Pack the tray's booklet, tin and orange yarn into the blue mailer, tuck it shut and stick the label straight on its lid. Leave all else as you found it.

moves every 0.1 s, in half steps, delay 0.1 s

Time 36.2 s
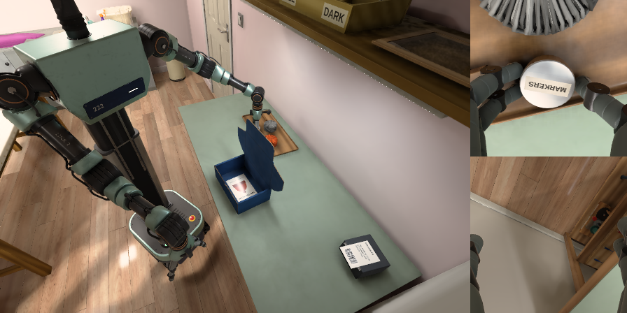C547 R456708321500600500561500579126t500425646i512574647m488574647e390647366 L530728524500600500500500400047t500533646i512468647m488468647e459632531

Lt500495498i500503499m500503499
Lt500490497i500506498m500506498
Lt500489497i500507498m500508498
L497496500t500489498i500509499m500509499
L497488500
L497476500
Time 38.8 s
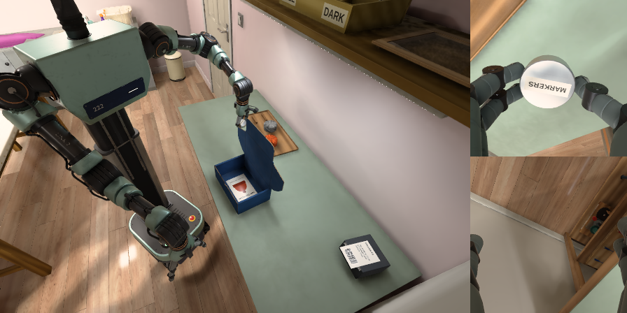C547 R456708321500600500561500579126t500425646i512574647m488574647e390647366 L504692491498599517459515410045t500532645i512469647m488469647e462610544

L419474405490516496500
L428480400485510496500
L444488399479504498500
L458494393476502501500
L482502392479498501500
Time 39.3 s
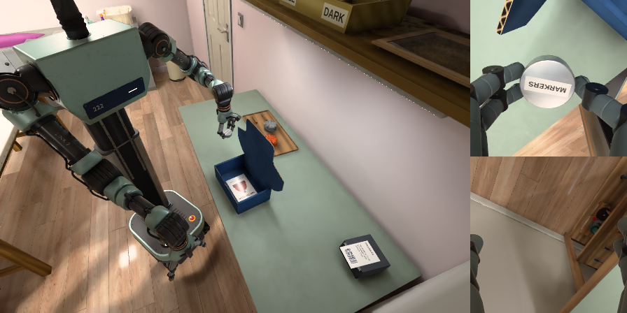C547 R456708321500600500561500579126t500425646i512574647m488574647e390647366 L487687465503600504450504414045t500532645i512469647m488469647e447637533

L500508388479496501500
L519512390484494501500
L536516387489494503500
L547518385493496501500
L553522388
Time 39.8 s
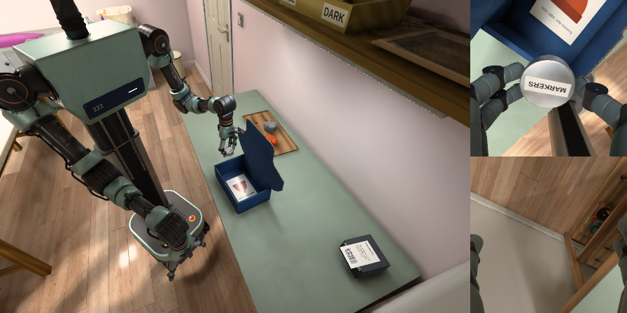C547 R456708321500600500561500579126t500425646i512574647m488574647e390647366 L491691435501599489454491412045t500532645i512469647m488469647e435660496

L555526393504502499500
L560534398510506499500
L559544412513510499500
L556554429513512499500
L539564457510510499500
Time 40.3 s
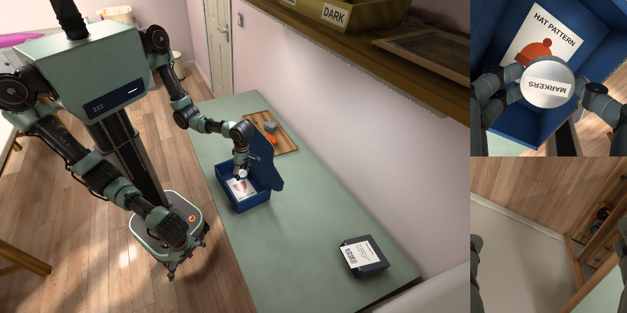C547 R456708321500600500561500579126t500425646i512574647m488574647e390647366 L507700408499600497449497414045t500532645i512469647m488469647e443656461

L516572485
L503574500
L500568506
L500556506
L500542503
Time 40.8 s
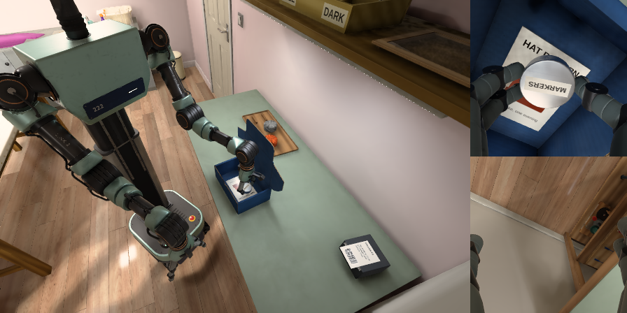C547 R455708321500600500561500579126t500425646i512574647m488574647e390647366 L510719404500600500446500416045t500532645i512469647m488469647e449652454

L499532501
L499526501t500490498i500508498m500508498
L499518504t500495499i500504499m500504499
Lt500501500i500499500m500499500
Lt500502500i500498500m500498500
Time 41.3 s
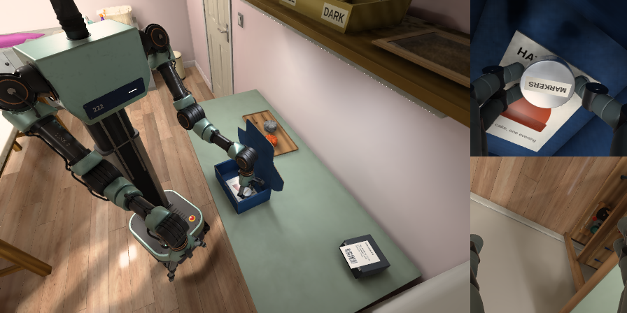C547 R456708321500600500561500579126t500425646i512574647m488574647e390647366 L510727404500600500446500416046t500532645i512469647m488469647e450651454

Lt500503500i500497500m500497500
Lt500503500i500496500m500496500
Lt500504500i500496500m500495500
hold
Lm500498500
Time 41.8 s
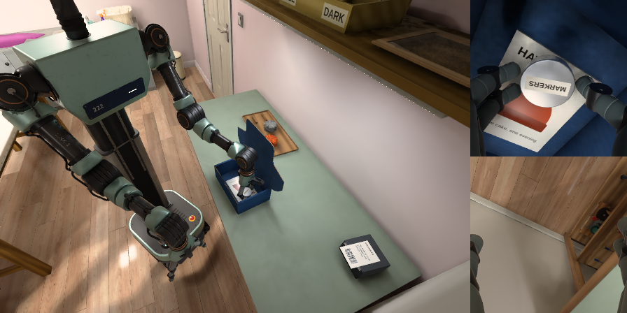C547 R456708321500600500561500579126t500425646i512574647m488574647e390647366 L510727404500600500446500416055t500537645i512464647m488464647e450652454

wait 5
L500498500
hold
hold
L499494501
L499478501
